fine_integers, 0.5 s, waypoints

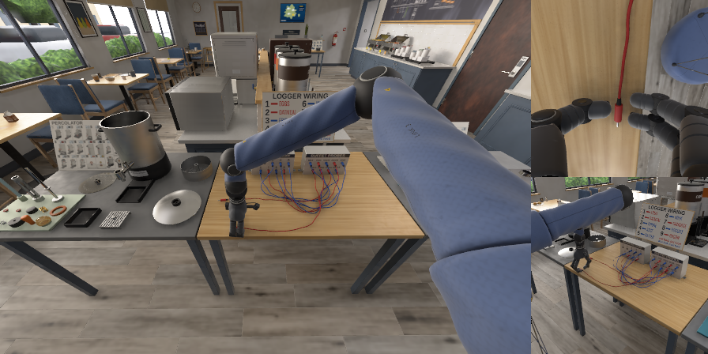R 630 114 13, 1 4 -100, -100 5 0, 23, tips 0 -23 158, 15 23 160, -15 23 160. Base. Camera 143 -2 711, 77 0 -64, 0 -100 0
62995,11429,1337,-21449,22495,396,2315,0,-2273,15824,1517,2291,16001,-1517,2294,16002,0,0,0

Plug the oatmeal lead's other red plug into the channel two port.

62951,11489,550,-21313,22580,374,1277,0,-1839,15825,1517,1677,16002,-1517,1613,15989,17,61,-2
